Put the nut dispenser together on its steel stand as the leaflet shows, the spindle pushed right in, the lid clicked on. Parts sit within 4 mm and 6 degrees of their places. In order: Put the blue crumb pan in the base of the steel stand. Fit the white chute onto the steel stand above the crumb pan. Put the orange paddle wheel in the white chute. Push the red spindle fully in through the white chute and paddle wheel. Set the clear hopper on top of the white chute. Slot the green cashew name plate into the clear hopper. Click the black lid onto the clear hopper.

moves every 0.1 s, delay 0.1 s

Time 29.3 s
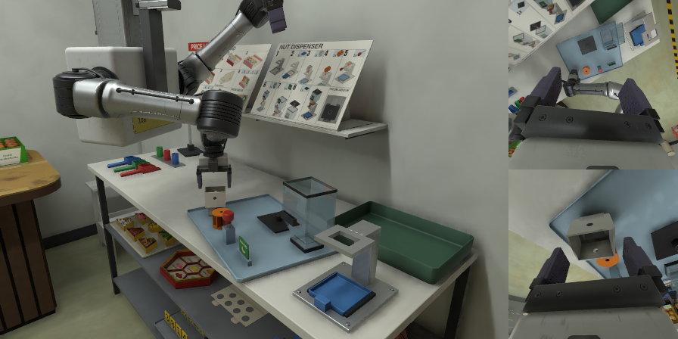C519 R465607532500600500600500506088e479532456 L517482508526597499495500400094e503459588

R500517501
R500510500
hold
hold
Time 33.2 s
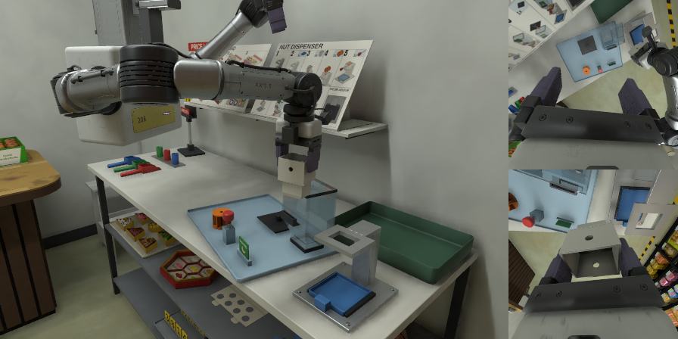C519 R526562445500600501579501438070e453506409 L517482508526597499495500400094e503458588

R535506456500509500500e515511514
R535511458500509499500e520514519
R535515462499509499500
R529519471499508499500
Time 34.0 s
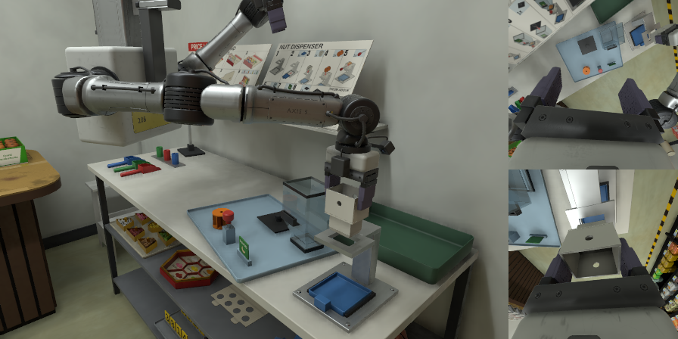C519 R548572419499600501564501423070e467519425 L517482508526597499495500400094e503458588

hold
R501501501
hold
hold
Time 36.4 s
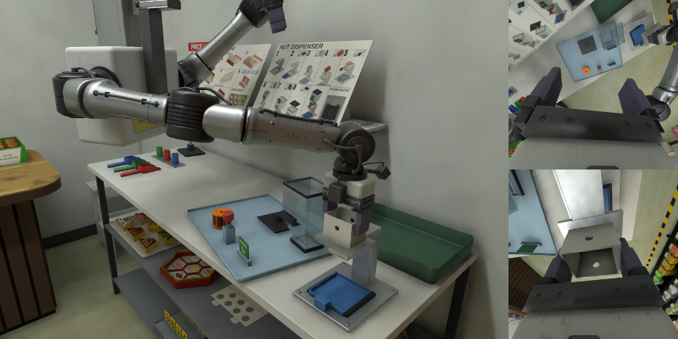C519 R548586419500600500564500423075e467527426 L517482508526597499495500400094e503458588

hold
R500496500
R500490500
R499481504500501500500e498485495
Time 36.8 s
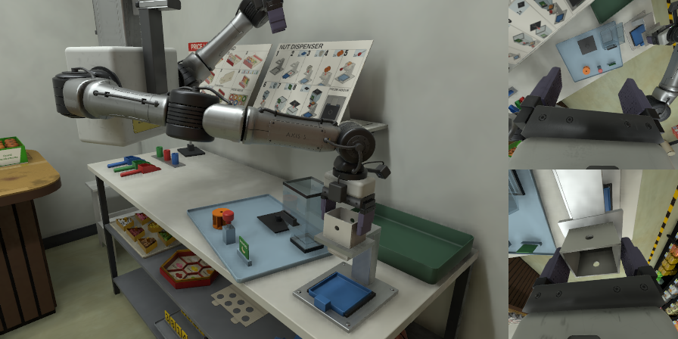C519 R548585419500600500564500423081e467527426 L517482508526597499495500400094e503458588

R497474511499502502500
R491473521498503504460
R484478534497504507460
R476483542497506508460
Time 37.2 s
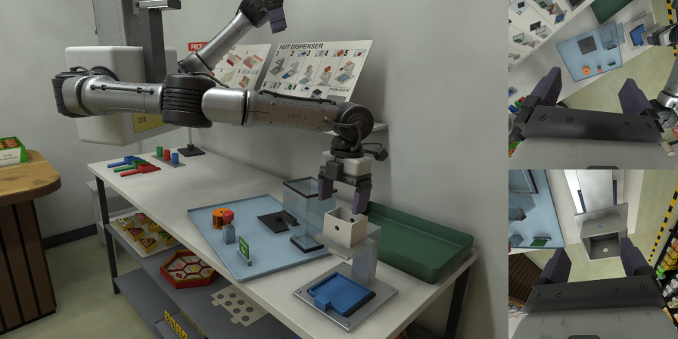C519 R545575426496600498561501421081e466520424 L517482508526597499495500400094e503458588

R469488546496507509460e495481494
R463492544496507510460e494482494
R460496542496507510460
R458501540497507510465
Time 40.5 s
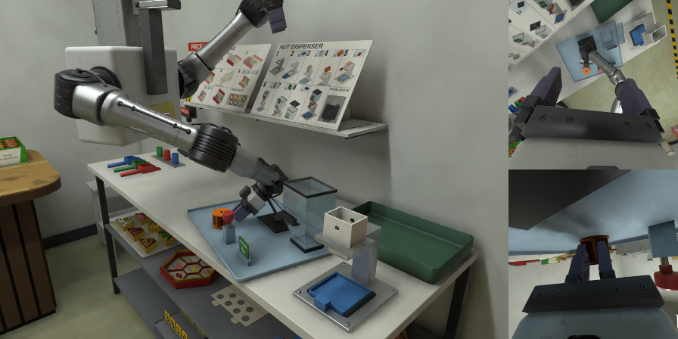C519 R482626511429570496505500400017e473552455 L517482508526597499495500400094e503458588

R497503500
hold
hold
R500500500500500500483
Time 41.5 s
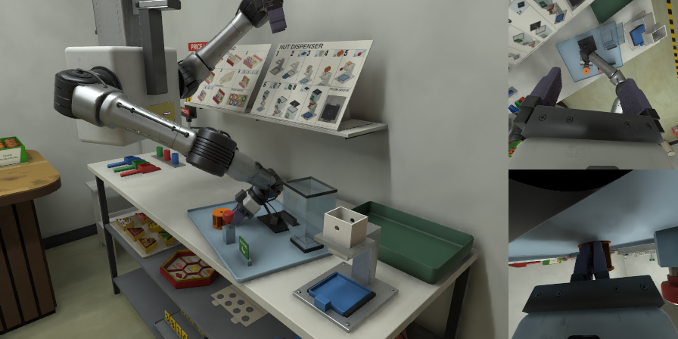C519 R479628511429570497504500400003e473554454 L517482508526597499495500400094e503458588

hold
hold
hold
R500494500
R501486499500499499500e504487496
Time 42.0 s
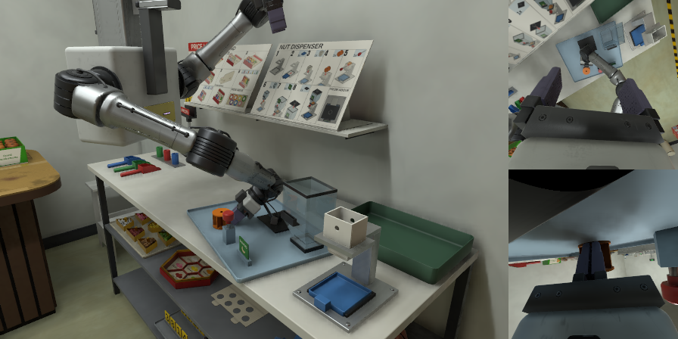C519 R479628511429570497504500400002e473554454 L517482508526597499495500400094e503458588

R505473497500497496500e505476490
R509463494501496492500e506467485
R513456490502494488500e505457480
R517453485502491485500
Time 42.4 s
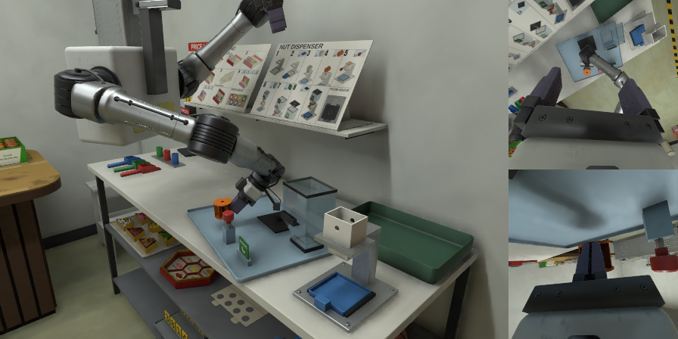C519 R482616509436576495509500400002e475544450 L517482508526597499495500400094e503458588

R520453482502490483500
R522455478502490482500
R522457474502490482500
R523459471502490481500
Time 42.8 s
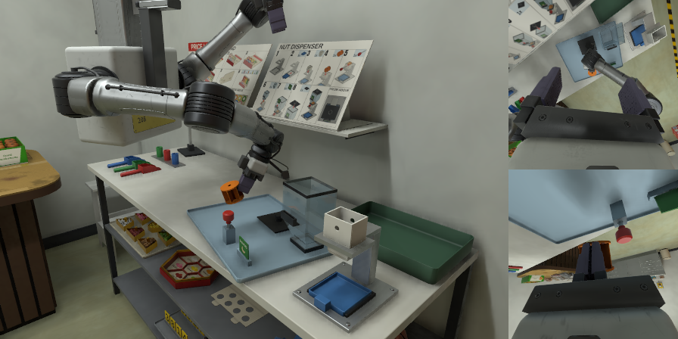C519 R490596501459590490523499403002e475525440 L517482508526597499495500400094e503458588

R524461469502490481500e485462473
R525462467501489482500e482464473
R525464465501489482500e479469472
R525466464502490482500e475474469
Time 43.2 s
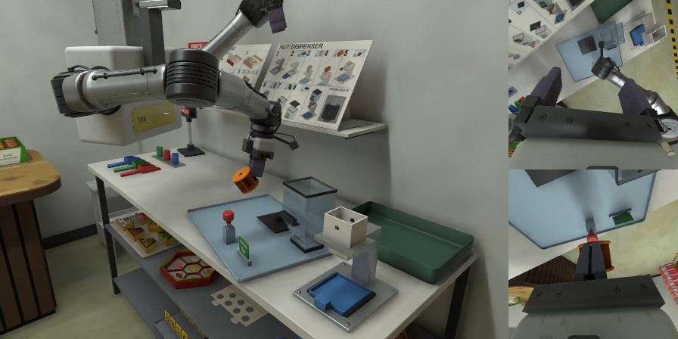C519 R500580487487598488537493407002e468509428 L517482508526597499495500400094e503458588

R526468462502490481500
R527470460502490481500
R527473459502490482500
R527475458502490482500
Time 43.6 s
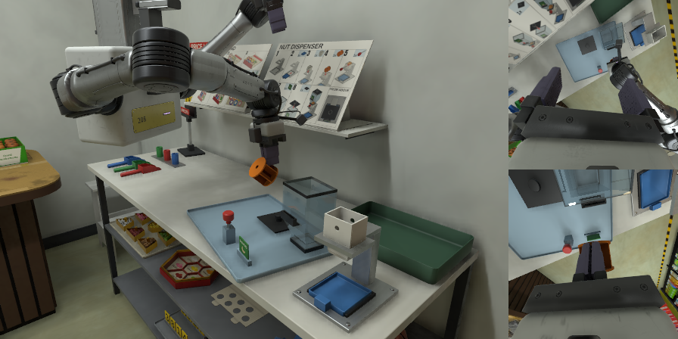C519 R512566471516598491548485413002e457500415 L517482508526597499495500400094e503458588

R528477458502490481500e470499472
R528478457502490481500e470501474
R529482456502490481500e472507476
R530486455502490481500e474512478
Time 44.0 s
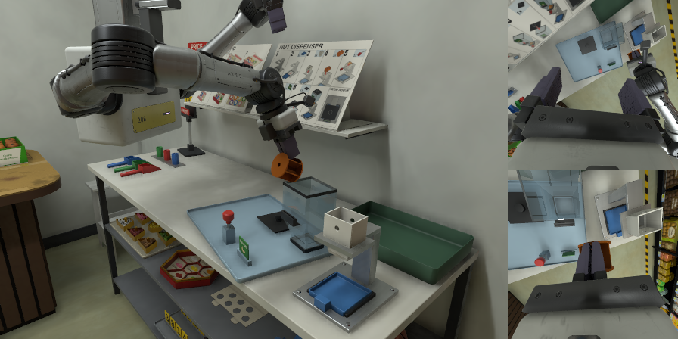C519 R524556453542591499555473421002e444500403 L517482508526597499495500400094e503458588

R531491455502490481500e477516481
R532495456502490481500e482520485
R532504459502490482500e488524489
R531511463502491482500e494525493
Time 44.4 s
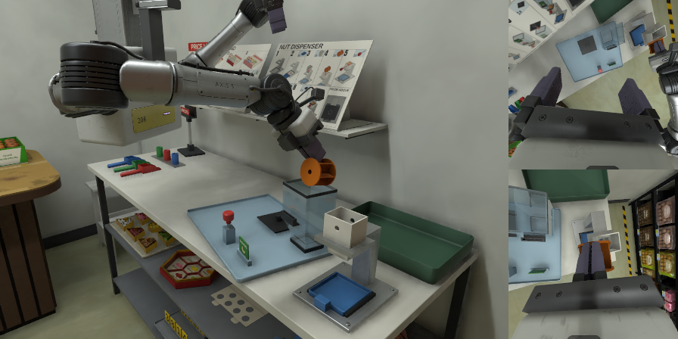C519 R537553434565576509557460428002e435506395 L517482508526597499495500400094e503458588

R525519472502493485500
R518522482501494489500
R510519492
R504512498501499498500
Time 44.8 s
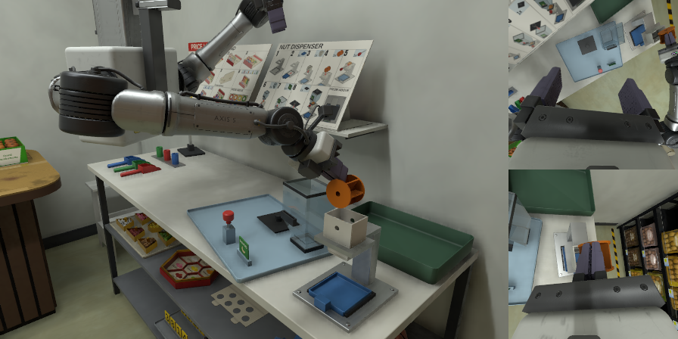C519 R546561423577562518556450433002e433516393 L517482508526597499495500400094e503458588

R501506500
R500503500
hold
hold
hold
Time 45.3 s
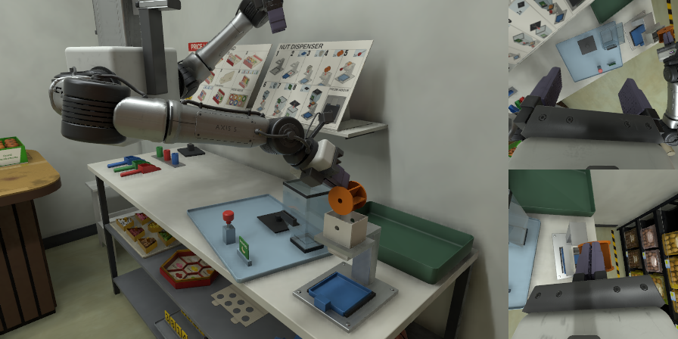C519 R547563423577561519555450433002e434519393 L517482508526597499495500400094e503458588

R500504501
R501508502
R501511502
R500511501
R500507500
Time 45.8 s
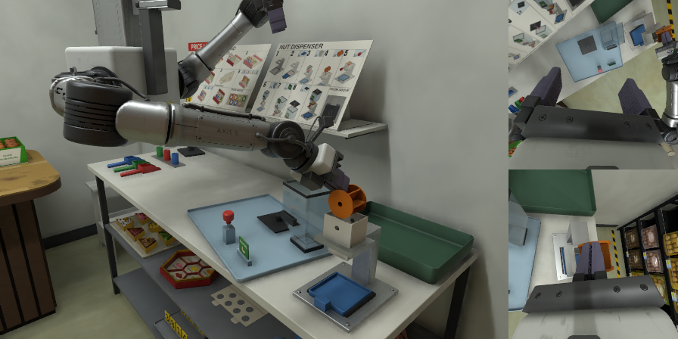C519 R547566424577561519555450433002e434520393 L517482508526597499495500400094e503458588

hold
hold
R500500500
R500502500
R500509499
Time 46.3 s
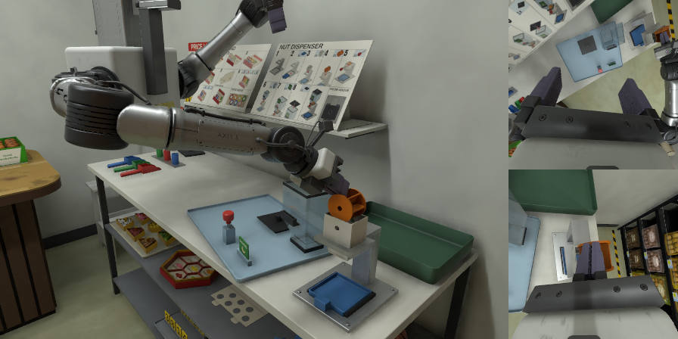C519 R547567424577561519555450433002e435521394 L517482508526597499495500400094e503458588

R500516499
R499522499
R499522500
R500517500
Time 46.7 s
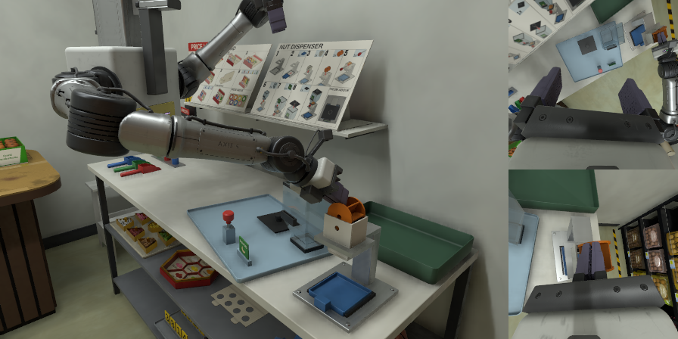C519 R547573423577561519555451433002e435524394 L517482508526597499495500400094e503458588

R501511500
hold
hold
R499500500
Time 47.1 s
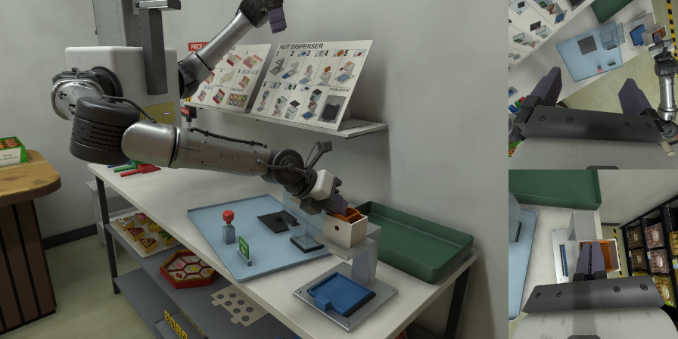C519 R547579423577561519555450433002e436527395 L517482508526597499495500400094e503458588

hold
R500500500500500500510
hold
hold
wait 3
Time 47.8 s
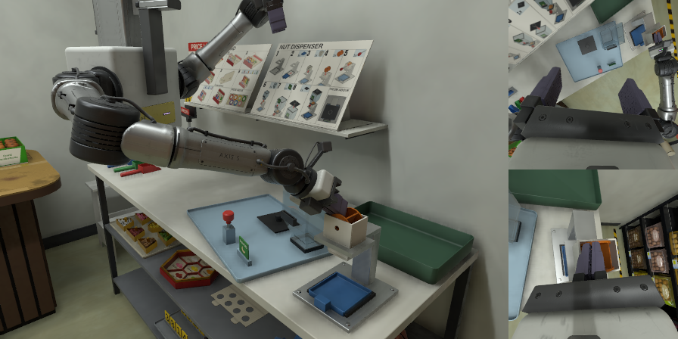C519 R547579423577561519555450433002e436527394 L517482508526597499495500400094e503458588

hold
hold
hold
R498498501
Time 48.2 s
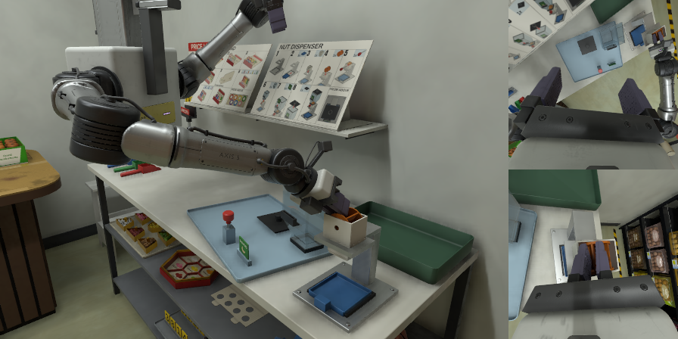C519 R547578423577561519555450433012e436527394 L517482508526597499495500400094e503458588

R497492503e497493498
R495481506499500501500e496487497
R492473509499501503540e497480497
R484475514498502508500e495478497
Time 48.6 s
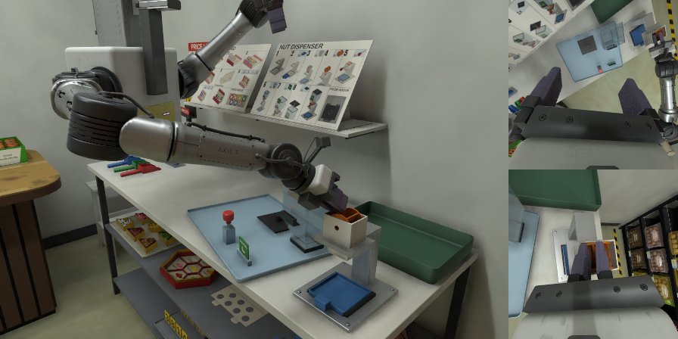C519 R546575425577562518556450433012e435525394 L517482508526597499495500400094e503459588

R476483519497503512500
R467498525496504515500
R460511529495504517500
R457520531495504518500e504490503
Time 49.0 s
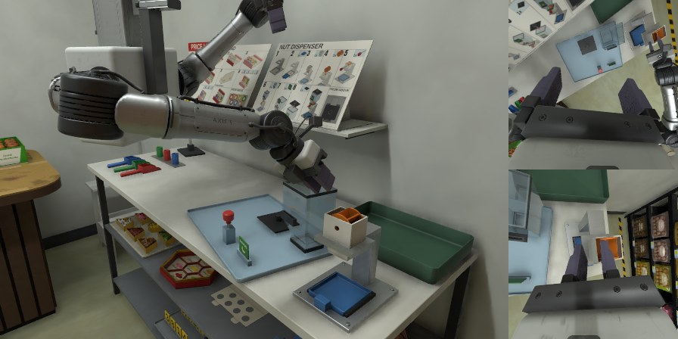C519 R536568432567573512560457433029e433517393 L517482508526597499495500400094e503459588

R457523531495504519500
R458525531495505519500
R458526532496505519500
R459527534496504519500
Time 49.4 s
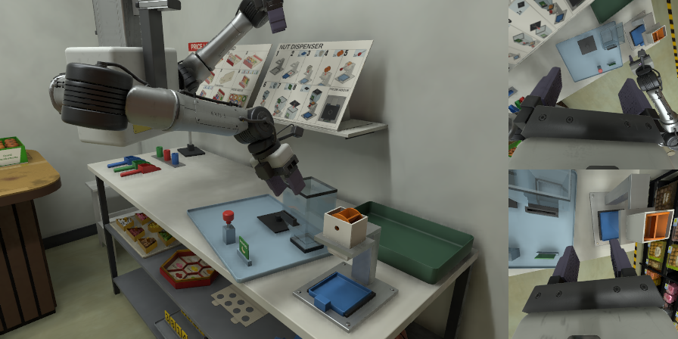C519 R518576445546589502565468431052e436514394 L517482508526597499495500400094e503459588

R460526535495504519500e525501517
R461526536495504519500e528501520
R462525536495505519500
R464525538495505519500
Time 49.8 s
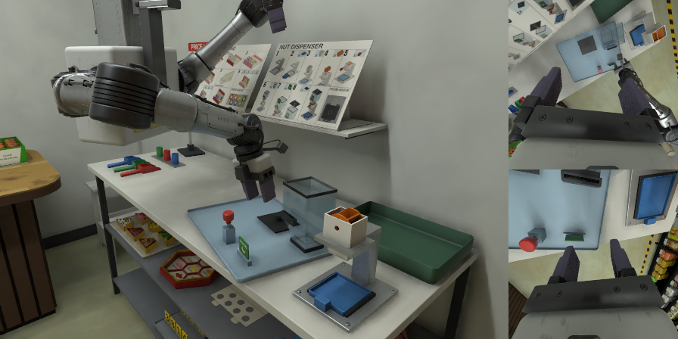C519 R501587459521598494568481429052e445514401 L517482508526597499495500400094e503458588

R466523540495504518500
R470520539496504517500
R474518536496504516500e527513531
R481513528497503512500
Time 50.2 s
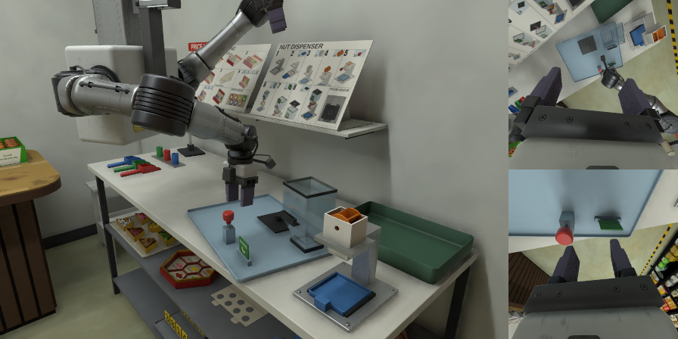C519 R487597476494599486566493425052e458521413 L517482508526597499495500400094e503458588

R489508518498502508500
R494504509
R498502504500500502500
hold
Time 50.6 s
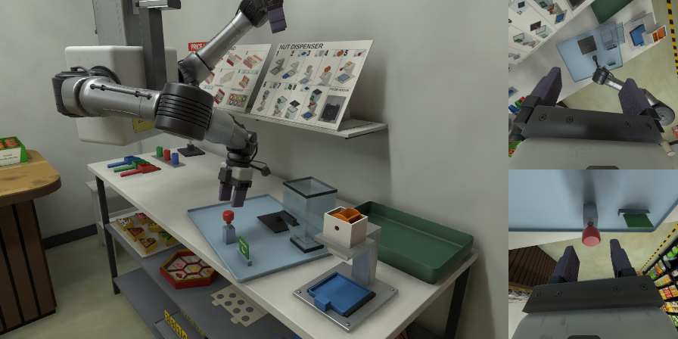C519 R481601484481597483564499423052e464524421 L517482508526597499495500400094e503458588

hold
hold
R498508498
R496517497
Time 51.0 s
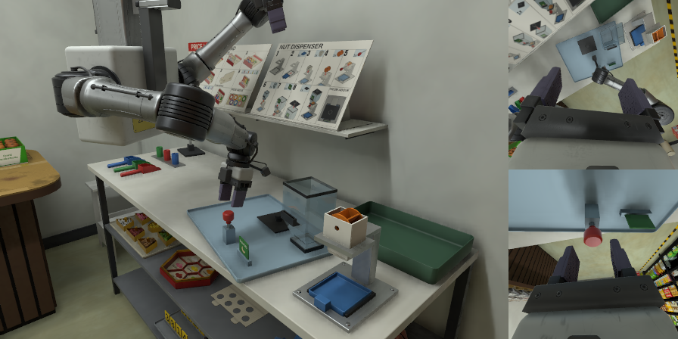C519 R481601485480597483564500423052e465525422 L517482508526597499495500400094e503458588

R494523496
R494523496
R496518496
R498511498
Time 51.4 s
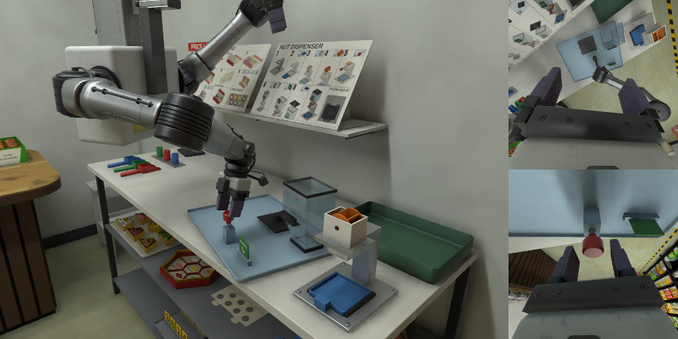C519 R479610483480597483564500423052e464530421 L517482508526597499495500400094e503458588

hold
R500501500
R500500500500501500460
R500500500500501500460
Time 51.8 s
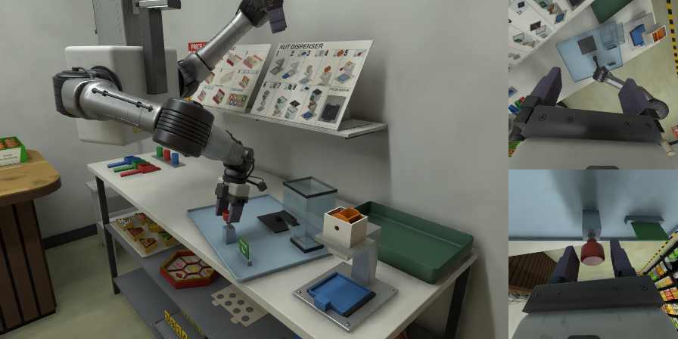C519 R478613483480597483564500423052e463532421 L517482508526597499495500400094e503458588

R500501500500500500460
hold
R499500500500500500460
R500500500500500500465
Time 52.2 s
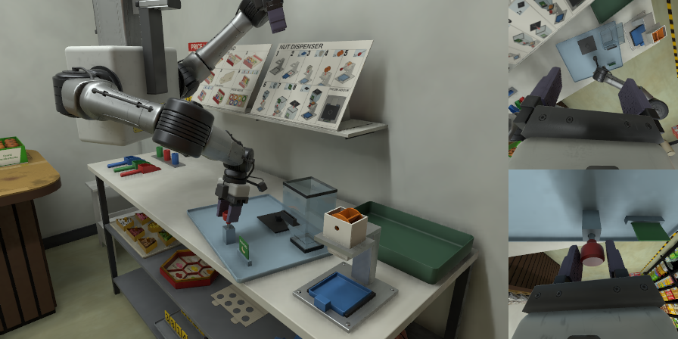C519 R478613483480597483564500423035e463532421 L517482508526597499495500400094e503458588

hold
R500500500
hold
hold
R500496500 L501506495499499500460
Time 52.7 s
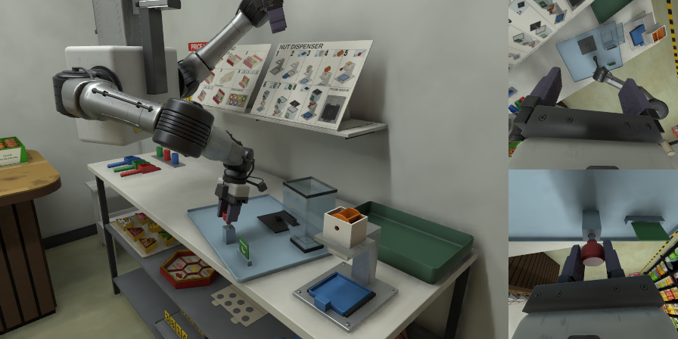C519 R478613483480597483564500423033e463532421 L517482508526597499495500400094e503458588

R500490500 L503513488497497500460
R500479499 L505524477495495500460
R500469499e499477495 L507532469493494501500
R501459499501500499500 L508538464492493501500
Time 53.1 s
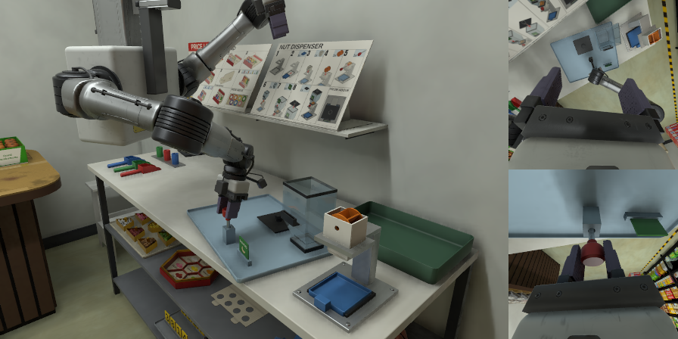C519 R478608483480597483564500423033e463529420 L518487503526596496499496400094e505460585

R502454497502500498500 L509539462491492500460
R505455491504500495500 L509540460491492500460
R508460483507500492500 L510539459491492501460
R511469474510500488500 L510538459491492501460e506517471
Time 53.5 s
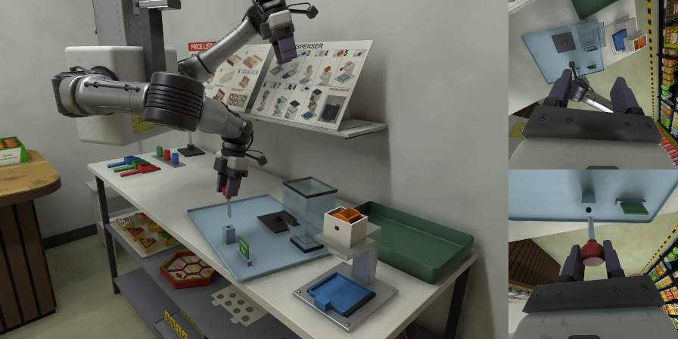C519 R479590481484598487564500423033e460517415 L522504487526596488510485402059e510467574

R515478466512500485500 L510538459491492500460
R517486461513500484500e449499458 L510538458491492500460
R518492458514500484500e447504463 L511538458491492501500
R518496456514500484500 L512537458491492500500
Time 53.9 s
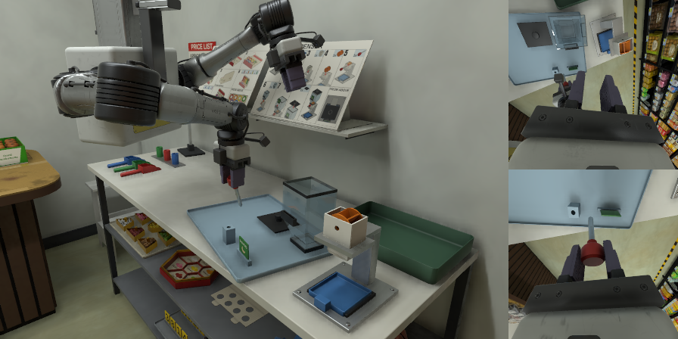C519 R485580468504600503564500423033e442514399 L526520470527594479522473406023e512475561

R518498456514500483500 L512537459491492500500
R519500457513501483500 L511536458491492500500
R520502457513501483500 L512537458491491500500
R520502457514500483500 L512537459491492500500
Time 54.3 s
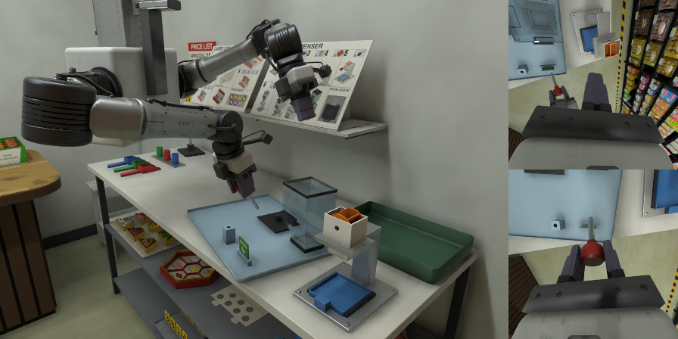C519 R493579449528593523564500423033e420519387 L531536452529591470533462414000e513487547

R520503457514500483500e468513492 L512537459491492500500
R521504458514500484500 L513538460491492500500
R522504458514500483500 L513539461491492500500
R522505459514500483500 L512540465491492500500
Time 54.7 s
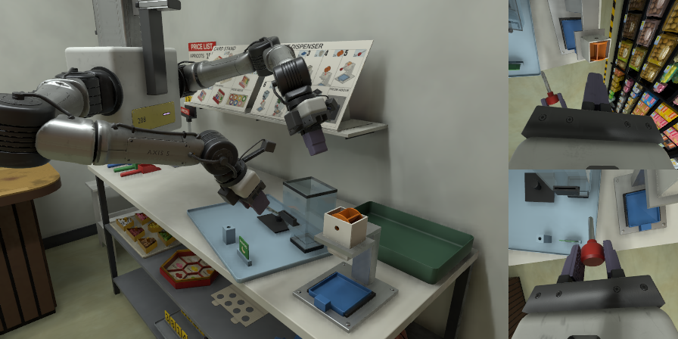C519 R502580431548577541564501423033e406525383 L536552435532587463543452424000e509501532

R523507460513500483500 L510541469492492500500
R526507461513501483500 L508539478493494500500
R527508463513500483500 L506535486495496500500
R529508467513500484500 L504528494
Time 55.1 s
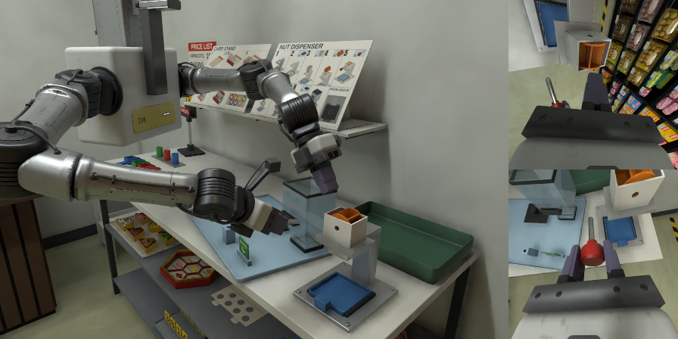C519 R512582413565554554564500423033e402539384 L540569422536583457551444435000e502517520

R528509473512500485500 L502521498
R522507482509500489500e521534518 L501514500
R514505490506500493500e515524514 L500510500
R507503496504500497500e509514509 L500509501
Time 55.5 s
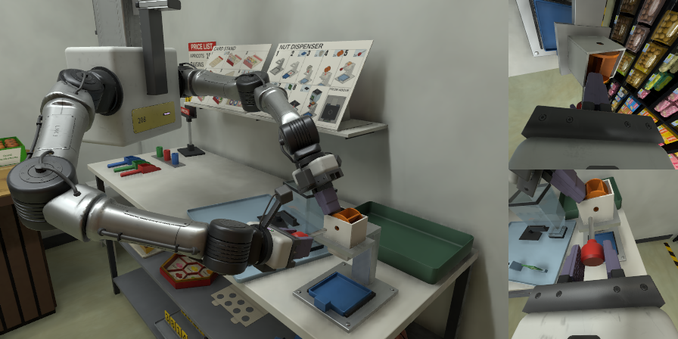C519 R522586401574530561564500423033e410555390 L541578420537582456552443437000e500524517

R503501499e505509505 L499510501
Re502504502
R500500502500500499500
hold
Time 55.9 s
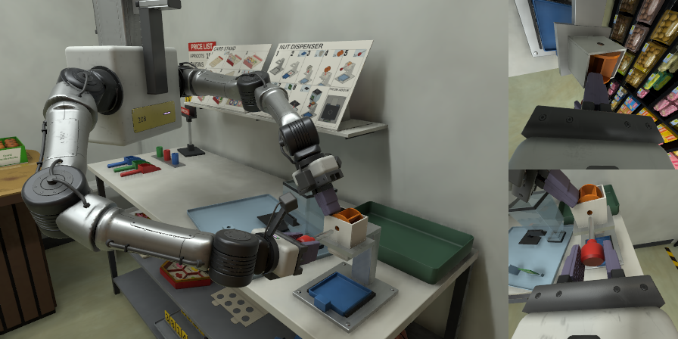C519 R524586399574526561563501423033e412559393 L541578420537582455552442437000e500524517

hold
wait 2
R498501501
hold
R498500501 L499509501501499500500
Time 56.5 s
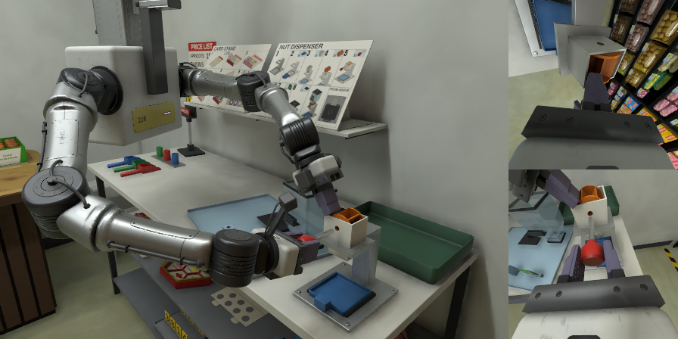C519 R524586400575526561563500423033e412559393 L541578420537582455552442437000e500524517

hold
hold
R499501501
R500501502
R503501503
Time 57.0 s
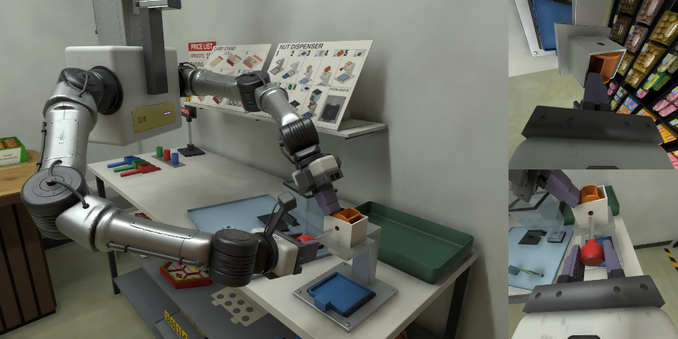C519 R524586400575526561563500423033e412559393 L541578420537581455552442438000e500524517

R506501505
R507501506e508506505
R507501507e507506505
R507501507e507504504
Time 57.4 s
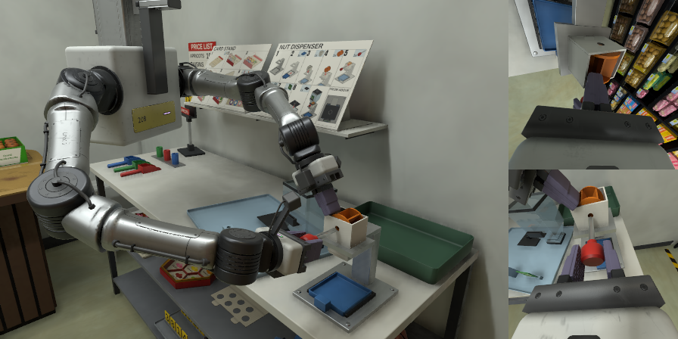C519 R527586402575526561564500423033e414560394 L541578420537581455552442438000e500524517

R507501508
R508500509
R510501513
R511501514
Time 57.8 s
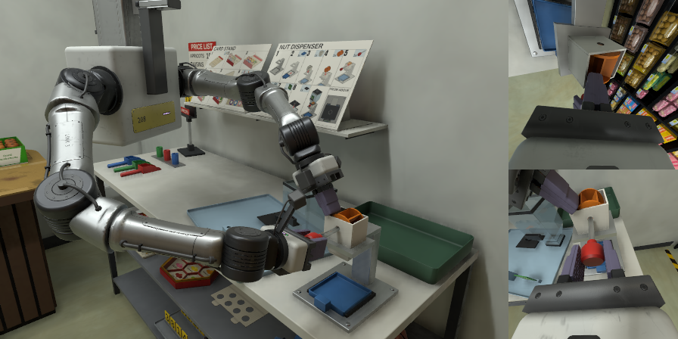C519 R529587403575526561563500423033e416562395 L541578420537581455552442438000e500524517

R508501512
hold
hold
hold
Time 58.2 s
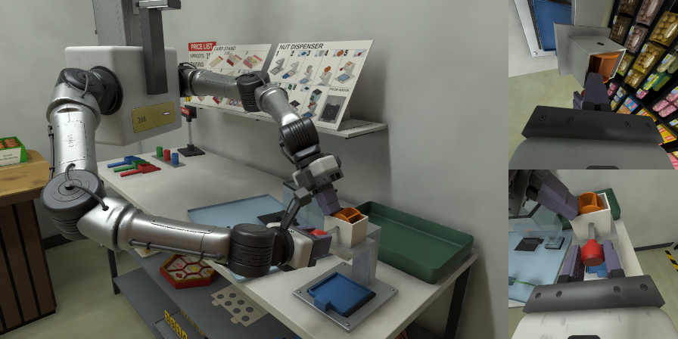C519 R532587406575525561563500422033e418562396 L541578420537581455552442438000e500524517

R506501509
R509501512
R513501514
R514501515
R514501516
